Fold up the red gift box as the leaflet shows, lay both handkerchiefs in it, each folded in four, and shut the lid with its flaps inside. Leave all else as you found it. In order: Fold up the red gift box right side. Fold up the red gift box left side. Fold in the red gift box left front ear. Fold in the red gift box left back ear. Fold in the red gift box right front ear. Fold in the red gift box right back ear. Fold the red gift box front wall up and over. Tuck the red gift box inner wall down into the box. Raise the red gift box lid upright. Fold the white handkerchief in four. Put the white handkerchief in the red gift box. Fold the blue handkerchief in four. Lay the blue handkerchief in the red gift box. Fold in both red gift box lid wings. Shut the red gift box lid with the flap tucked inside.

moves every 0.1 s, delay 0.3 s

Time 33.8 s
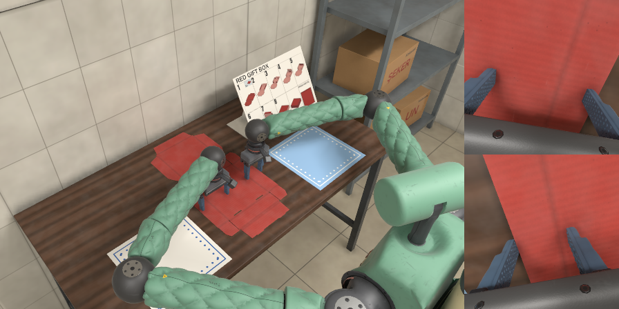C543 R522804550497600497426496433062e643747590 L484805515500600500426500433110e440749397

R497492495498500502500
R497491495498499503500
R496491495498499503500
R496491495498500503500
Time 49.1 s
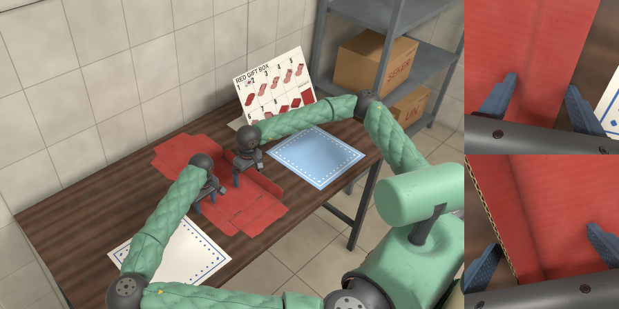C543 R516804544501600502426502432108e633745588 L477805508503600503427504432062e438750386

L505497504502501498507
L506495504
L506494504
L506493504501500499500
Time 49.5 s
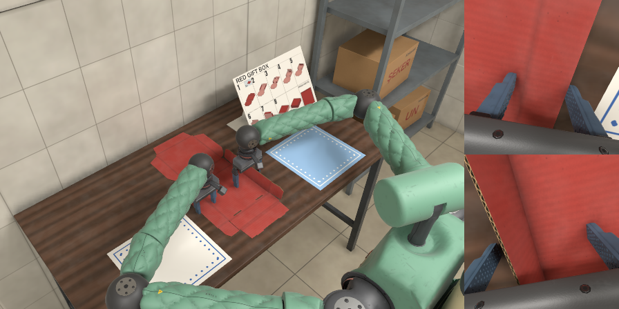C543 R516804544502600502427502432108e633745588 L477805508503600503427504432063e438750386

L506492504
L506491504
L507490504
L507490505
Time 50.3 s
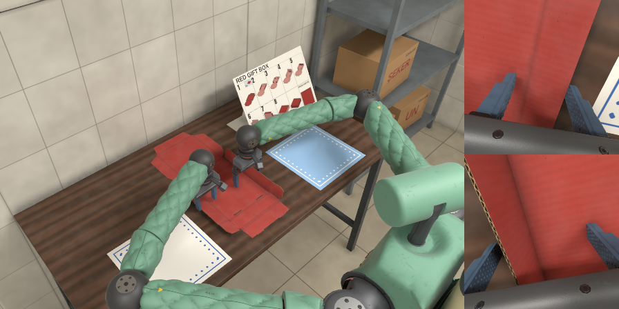C543 R516804544502600502427503432108e633745588 L478800509503600503427504432063e438749387

L504490503503500497500e500500501
L505490504503500497500e501499505
L506491505502500497500
L507492505502500497500
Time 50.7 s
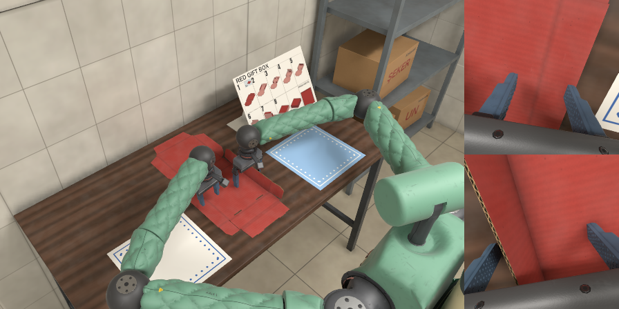C543 R516804544501600502426502432109e633745588 L480796511508599508427511433060e438749387

hold
R501507499
hold
hold
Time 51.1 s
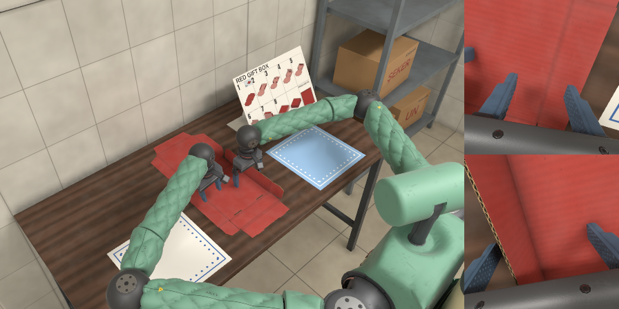C543 R516804544501600502426502432109e633745588 L483793513512599511427516433060e438748387

L496504495499500501500
L491510491498500503500
L488514488498500503500
L488514488497500503500
L488513488497500503500
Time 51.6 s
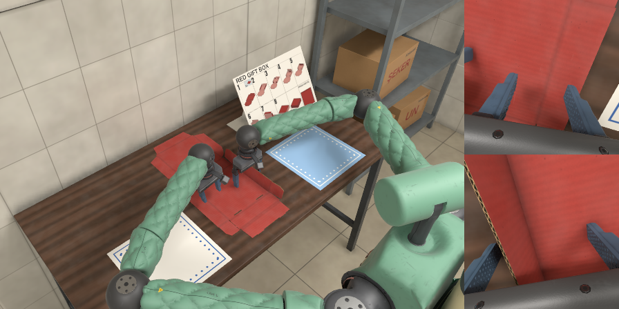C543 R516804544501600502426502432109e633745588 L482795512511599510427515433060e438748387

L489512490497500504500
L493510494
L499508498
L502506500
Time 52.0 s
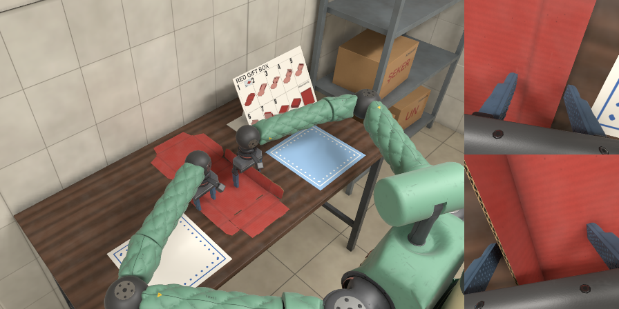C543 R516804544501600502426502432109e633745588 L476801508507600506427509433060e438750383

L502505501
L504502503
L505501504e501501509
L506501505e501499509
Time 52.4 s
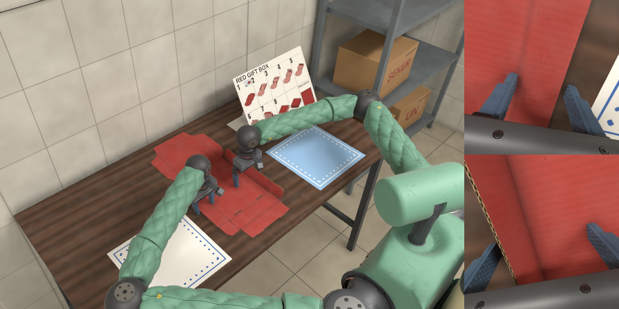C543 R516804544501600502426502432109e633745588 L476805507505600505427507432060e437751383

L505500504e501501508
L504500503
L503500502
hold
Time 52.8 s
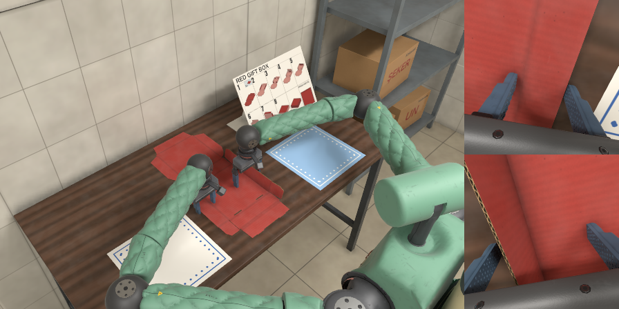C543 R516804544501600502426502432109e633745588 L477805508504600504427506432061e438750385

L503500502
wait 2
L504499503
hold
L504497503
L504496503
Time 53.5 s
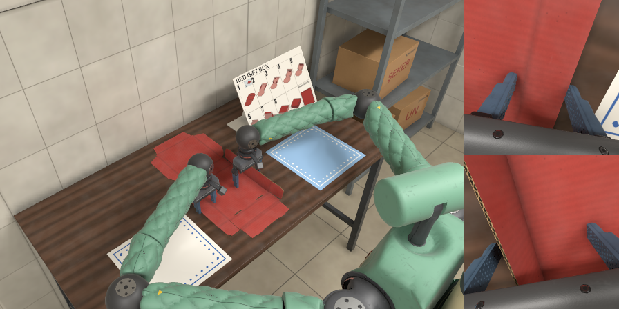C543 R516804544502600502426502432109e633745588 L477805508504600504427506432062e438750385

L504495503
L504494503
L505493503
L505492504
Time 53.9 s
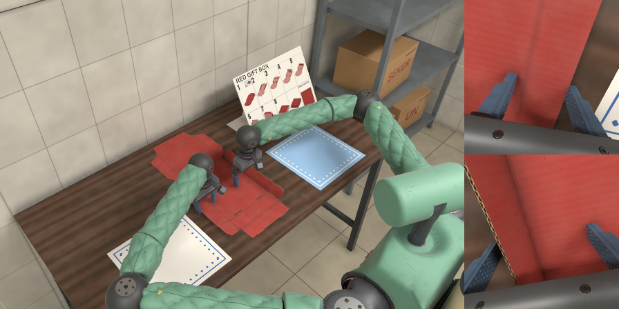C543 R516804544502600502426503432108e633745588 L477804508504600504427506432062e438750386

L505492504
L506492504
L506492504
L506491505
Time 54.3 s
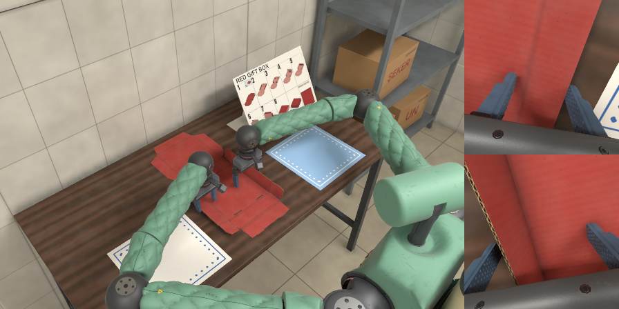C543 R516804544502600502426503432108e633745588 L477802508504600504427506432062e438749386

L507491505
L507492505
L506495504
hold
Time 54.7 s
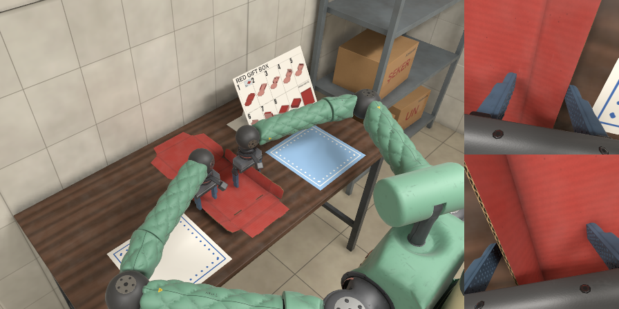C543 R516804544502600502426503432108e633745588 L478800509504600504427506432062e438748387

hold
L506497504
L507495506
L508494506
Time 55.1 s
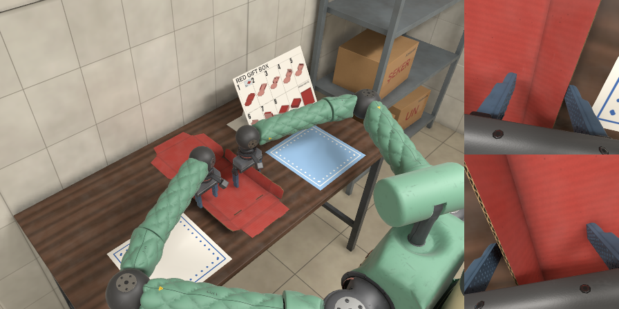C543 R516804544502600502426503432108e633745588 L478798510504600504427506432062e438748388

L508495506
L509496507
L509496507
L509497507
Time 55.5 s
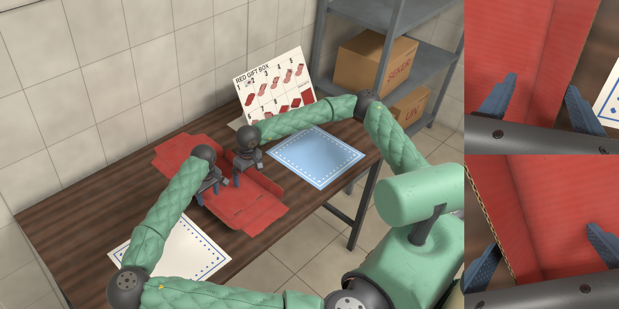C543 R516804544502600502426503432109e633745588 L479796511504600504427505432062e438747389

L508497506
L506498504
L504499502
hold
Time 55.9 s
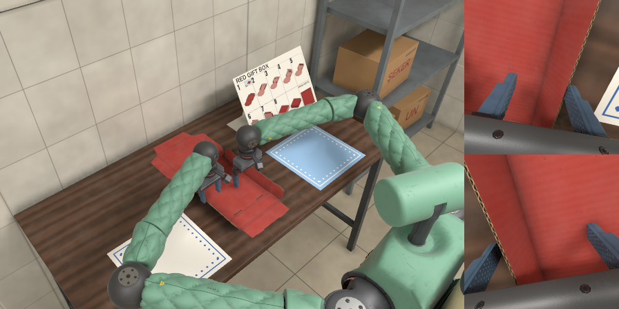C543 R516804544502600502426502432109e633745588 L482794513504600504427506432061e439746391

L503500501
hold
L506499503503500497500
L509498506505500495500
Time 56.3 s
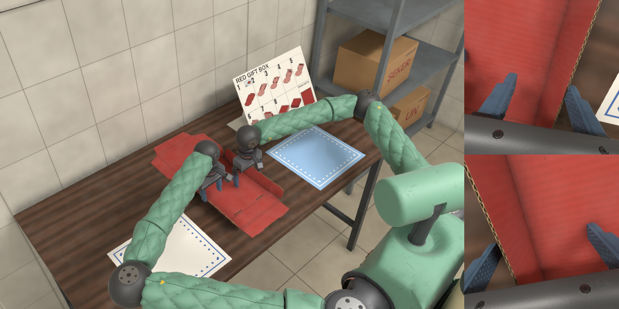C543 R516804544501600502426502432109e633745588 L482794513504600504427506432061e439746392

L511497508506501493500
L512496509507501492500
L512498510507500492500e499511498
L512499510507500492500
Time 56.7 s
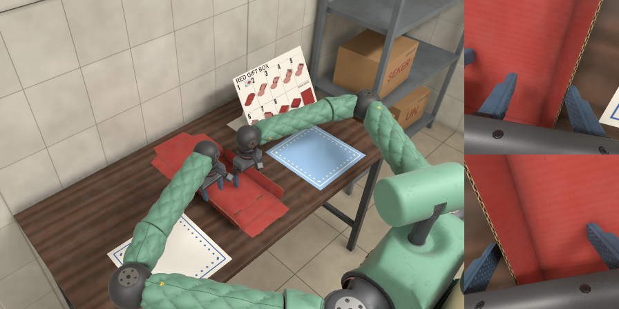C543 R516804544501600502426502432109e633745588 L484794515508599508427511433061e439747391

L512502510505500494500
L511504509503500496500
L510507508502500499500
L508508506500500500500
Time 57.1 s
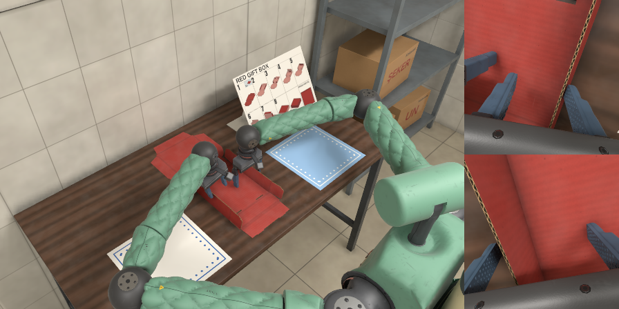C543 R516804544501600502426502432109e633745588 L488793518518597516428524435060e438750390

L507508505
L505507503
L504506502
L504506502
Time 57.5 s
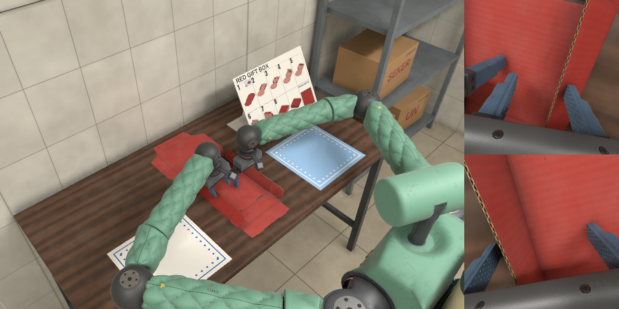C543 R516804544501600502426502432109e633745588 L491795521519597517429526435060e439752393

hold
L503505501501500499500
hold
hold
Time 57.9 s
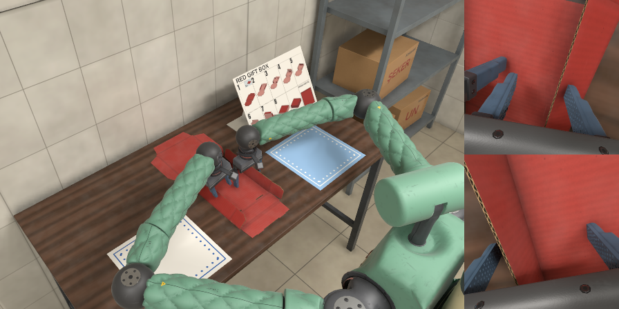C543 R516804544501600502426502432109e633745588 L492796522518597517429525435060e439752395

hold
hold
hold
hold
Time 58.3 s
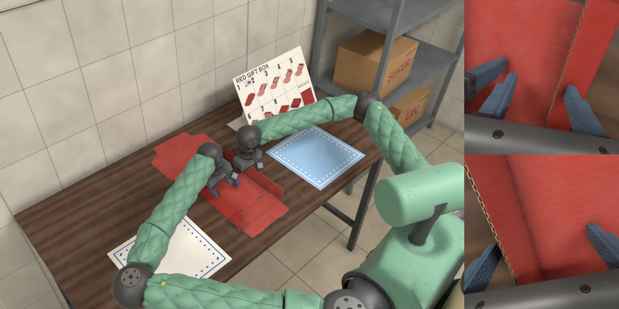C543 R516804544501600502426502432109e633745588 L492796522518597517429525434060e439753395

hold
hold
hold
hold
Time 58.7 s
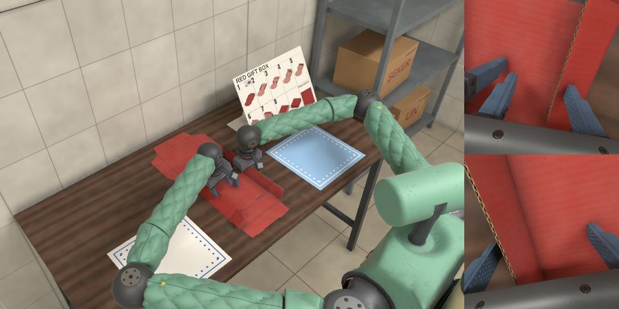C543 R516804544501600502426502432109e633745588 L492797522518597517429525435060e439753395

hold
hold
hold
hold
hold
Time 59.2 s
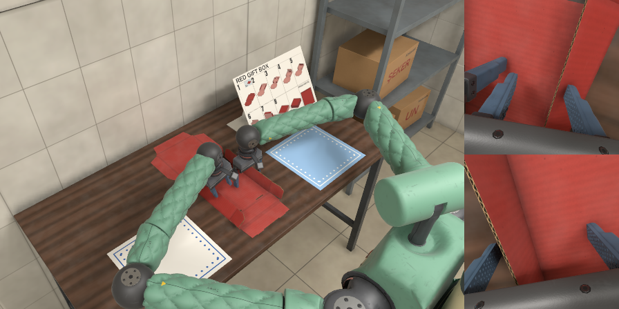C543 R516804544501600502426502432109e633745588 L492797522518597517429525435060e439753395

hold
hold
hold
hold
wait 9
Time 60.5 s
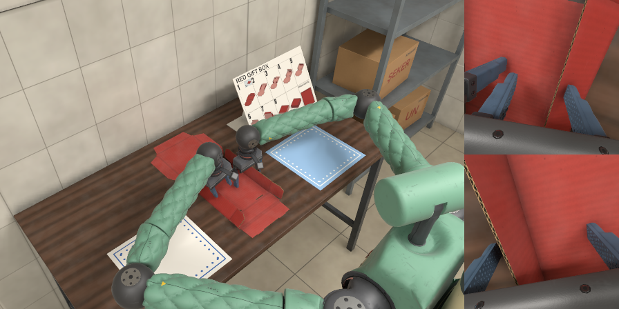C543 R516804544501600502426502432109e633745588 L492797522518597517429525435060e439753395

hold
hold
hold
hold
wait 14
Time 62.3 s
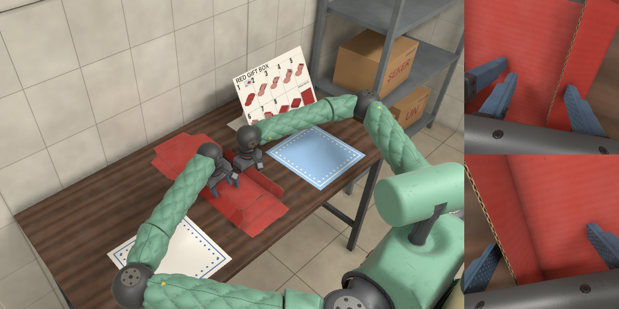C543 R516804544501600502426502432109e633745588 L492797522518597517429525435060e439753395

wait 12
L500500499
L498497497
L495493494
L493491492
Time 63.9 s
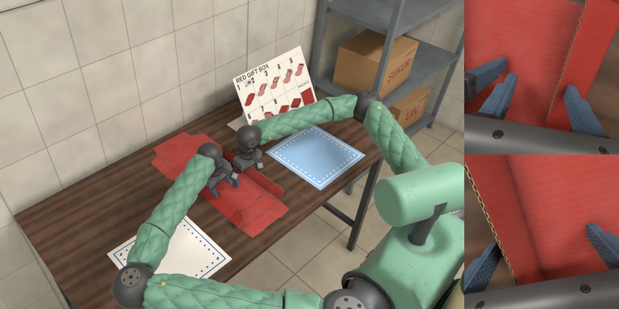C543 R516804544501600502426502432109e633745588 L492797522518597517429525435060e439753395

L491491489499500501500
L489493488498500503500
L488497488497500504500e500492497
Re490501498 L488500489496500505500e500493499
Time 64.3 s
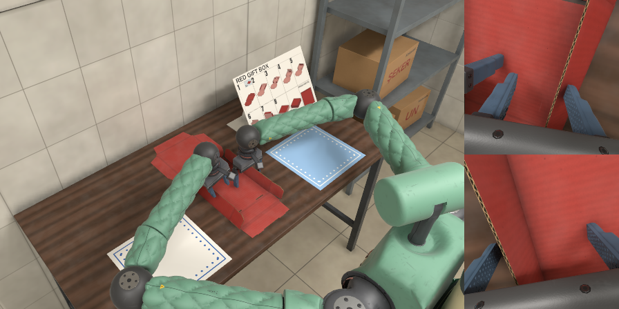C543 R516804544501600502426502432109e633745588 L490794520519597517429526435060e439752392

L488502489495500505500
L489503489495500505500
hold
L498500497499500502500
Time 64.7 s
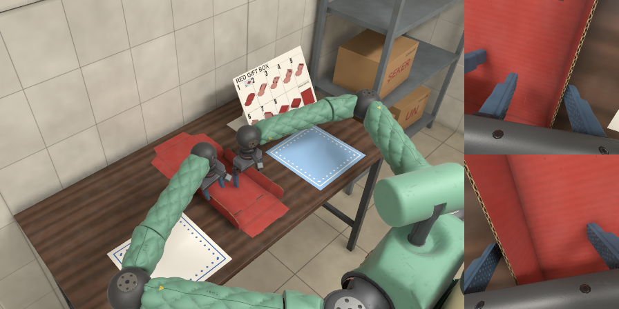C543 R516804544501600502426502432109e633745588 L485793515513598512427518434060e438749389

hold
hold
L503487497
L506477492
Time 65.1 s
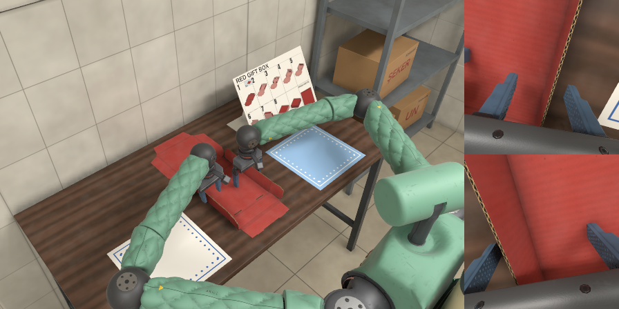C543 R516804544502600502426502432109e633744588 L482795513509599509427512433060e438748388

L509482478
L510494463500500500503e497500472
L509501454499500500500e497501465
L509501454
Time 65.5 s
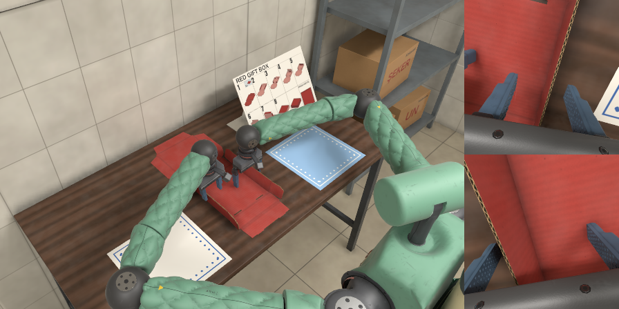C543 R516804544501600502426502432109e633744588 L483789511509599509427512433060e438746388

L510501456
L510501456499500500503
L510501455
L509503458
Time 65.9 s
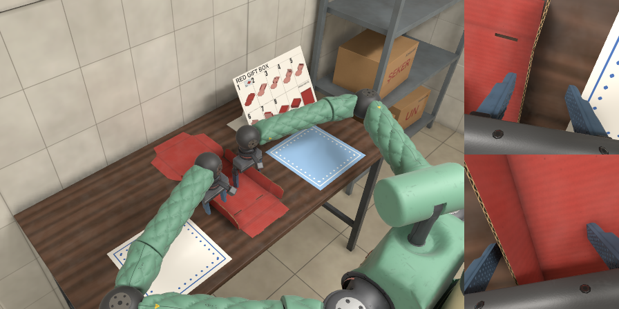C543 R516804544501600502426502432109e633744588 L487789493508599508427512433063e437745374

L506509474e502504481
L503516490
L501519500
L503519501
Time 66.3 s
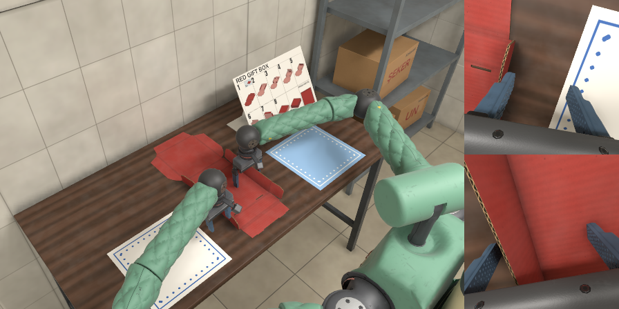C543 R516804544502600502426503432109e633744588 L491791476508599508427511433066e438747358

L509510502500500501500
L516502505
L518497507
L515497509
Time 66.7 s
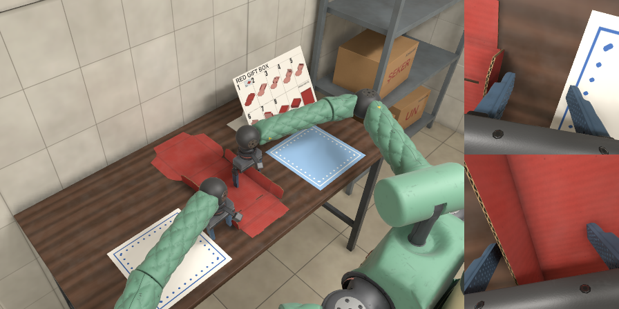C543 R516804544502600502426502432109e633744588 L492799475508599507427511433066e438750355

L513497511
L511497513
L509497515
L507496518e500498524
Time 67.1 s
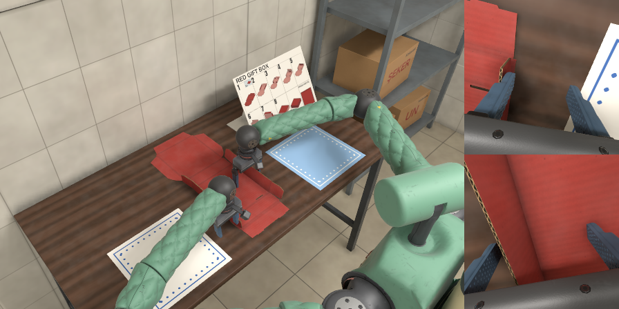C543 R516804544502600502426502432109e632744588 L498798478507599507427510433066e437750361

L503497520e501497525
L499497521
L495498520
L492498517
